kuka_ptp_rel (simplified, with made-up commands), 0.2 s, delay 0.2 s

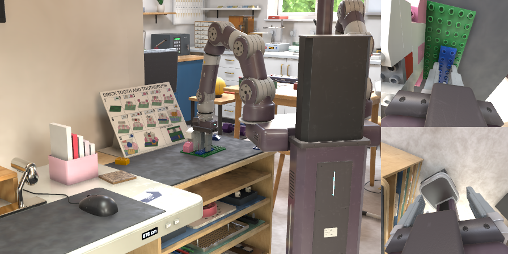R joints 10 0 32 123 0 25 9, 312 -233 856, 0 0 -100, -33 -95 0, 94. L joints 26 18 43 104 -1 13 -73, 338 325 756, 1 1 -100, -74 -68 -2, 25. Torso joints 613. Base. Camera -1666 718 1319, 96 -16 -23, -16 -99 0

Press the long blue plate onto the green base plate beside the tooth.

R: PTP_REL {A1 0.01, A2 -0.05, A3 -0.04, A4 0.02, A5 0.01, A6 0.07, A7 -0.02}
L: PTP_REL {A1 -0.01, A2 -0.22, A3 -0.09, A4 0.14, A5 0.00, A6 0.17, A7 0.01}
L: GRIP(13.8)
